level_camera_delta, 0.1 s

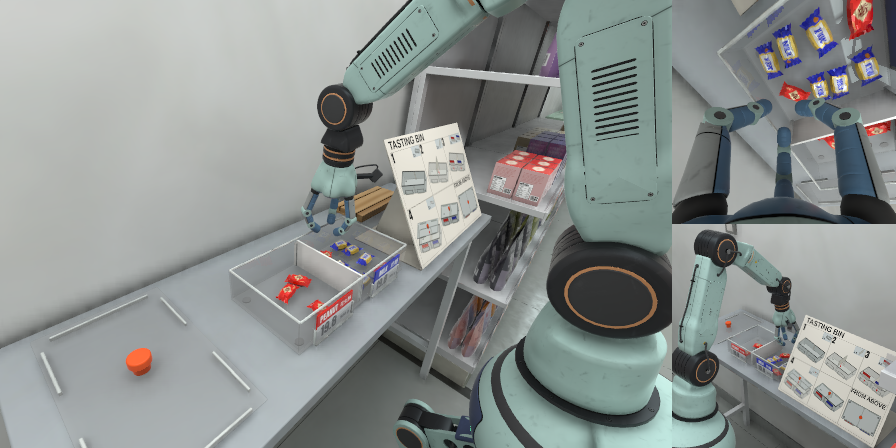R 10 321 600, -5 99 12, -17 11 -98, 33, tips 0 -24 146, 20 12 146, -23 13 146. Base. Camera 413, 4 47 88, 100 -8 0

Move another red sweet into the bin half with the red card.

R500500500500500500503t500498500i503502501m501500500 B500500500
